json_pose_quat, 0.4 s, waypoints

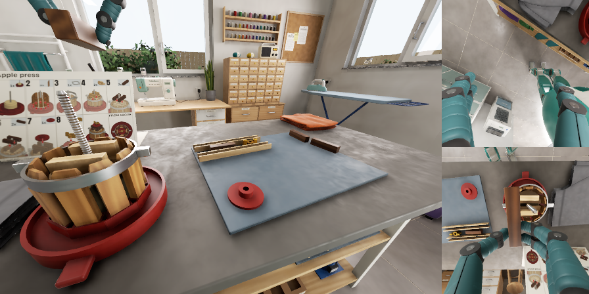R 493 -96 1128, 0 1 -100, 40 92 0, 15, tips 0 -17 145, 12 15 147, -12 15 146. L 275 391 1181, 0 1 -100, 0 -100 -1, 126, tips 0 75 145, 12 -74 147, -12 -74 147. Base. Head -42 26. Camera 176 -62 1071, 67 -61 -44, -67 -74 0
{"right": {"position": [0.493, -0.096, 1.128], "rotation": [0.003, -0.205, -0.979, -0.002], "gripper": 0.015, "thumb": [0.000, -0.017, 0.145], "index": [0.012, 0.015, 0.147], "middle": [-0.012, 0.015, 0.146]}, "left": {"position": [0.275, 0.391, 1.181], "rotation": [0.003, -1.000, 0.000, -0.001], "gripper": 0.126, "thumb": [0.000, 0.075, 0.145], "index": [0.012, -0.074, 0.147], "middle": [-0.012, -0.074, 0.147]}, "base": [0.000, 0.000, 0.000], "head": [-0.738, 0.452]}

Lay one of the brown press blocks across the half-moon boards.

{"right": {"position": [0.529, -0.032, 1.070], "rotation": [-0.002, -0.217, -0.976, -0.004], "gripper": 0.000, "thumb": [0.000, -0.001, 0.138], "index": [0.012, 0.001, 0.142], "middle": [-0.012, 0.002, 0.141]}, "left": {"position": [0.275, 0.392, 1.181], "rotation": [0.002, -1.000, 0.000, -0.001]}, "head": [-0.737, 0.452]}
